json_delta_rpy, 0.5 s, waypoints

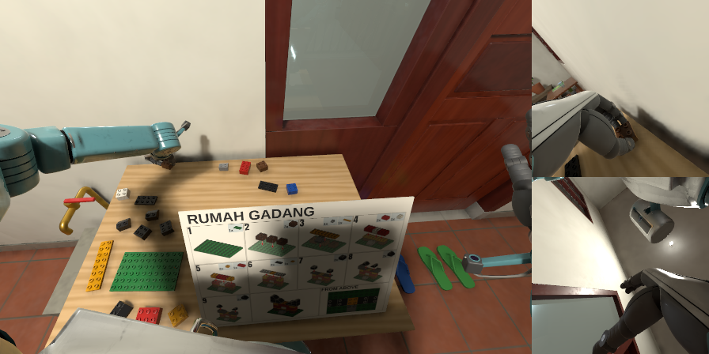R 377 -242 430, 90 21 38, -43 54 72, 96, tips 15 -12 123, 21 106 124, 4 106 125. L 586 435 46, 25 -1 -97, -10 -99 -2, 26, tips 15 -26 124, 22 -67 125, 4 -68 125. Base. Head 10 52. Camera 154 12 585, 61 10 -78, 17 -99 0

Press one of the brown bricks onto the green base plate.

{"right": {"position": {"x": 0.0, "y": 0.4, "z": 0.0}, "index": {"index_x": 0.0, "index_y": -0.1, "index_z": 0.0}, "middle": {"middle_x": 0.0, "middle_y": -0.1, "middle_z": 0.0}}, "left": {"position": {"x": -14.8, "y": 25.1, "z": 54.9}, "rotation": {"roll": 5.3, "pitch": 2.3, "yaw": -19.0}, "grip": 0.11, "thumb": {"thumb_x": 3.0, "thumb_y": -26.8, "thumb_z": -9.1}, "index": {"index_x": -1.0, "index_y": 18.0, "index_z": -6.0}, "middle": {"middle_x": 0.1, "middle_y": 7.8, "middle_z": -2.8}}, "base": {"forward": -0.1, "left": -0.2, "turn_left": 0.0}}
